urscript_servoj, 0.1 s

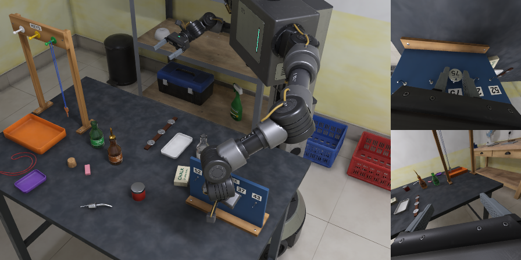R joints -34 23 45 132 -50 -2 -134, 366 -403 172, 90 34 -26, 35 -94 0, 110. L joints 95 60 -123 72 -74 43 -45, 433 486 123, -27 -48 -83, 61 -75 24, 31. Torso joints 782. Base. Camera 817 1287 1141, -26 -72 -64, -94 34 1
servoj([-0.6002, 0.4032, 0.7909, 2.3110, -0.8812, -0.0276, -2.3327]) # right
rq_move(0) # right
servoj([1.6556, 1.0386, -2.1436, 1.2610, -1.2895, 0.7509, -0.7858]) # left
rq_move(183) # left
set_torso([0.782])
set_base([0.000, 0.000, 0.0000])

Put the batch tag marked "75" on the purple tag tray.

servoj([1.6806, 1.0117, -2.1665, 1.2106, -1.3243, 0.7835, -0.8256]) # left
rq_move(202) # left
set_base([0.000, 0.000, -0.0003])
